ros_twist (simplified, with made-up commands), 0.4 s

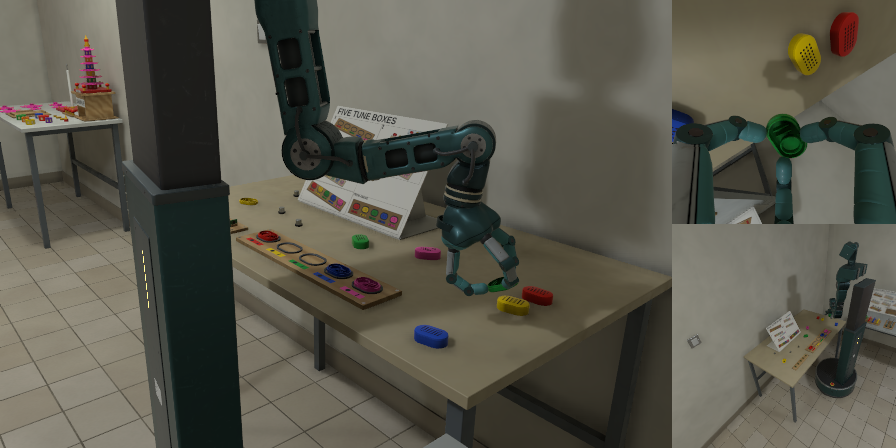R 342 -265 85, 35 -41 -84, 61 -58 54, 41, tips 0 -30 136, 25 14 137, -24 14 136. Base. Camera -328 -909 495, 46 83 -32, 88 -48 0

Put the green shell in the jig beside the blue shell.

twist: {linear: {x: -0.017, y: 0.001, z: 0.026}, angular: {x: 0.12, y: -0.25, z: -1.14}}
gripper: {position: 0.026}
thumb: {thumb_x: 0.000, thumb_y: 0.000, thumb_z: 0.000}
index: {index_x: 0.000, index_y: 0.000, index_z: 0.000}
middle: {middle_x: 0.000, middle_y: 0.000, middle_z: 0.002}
cmd_vel: {linear: {x: 0.000, y: 0.000}, angular: {z: 0.000}}
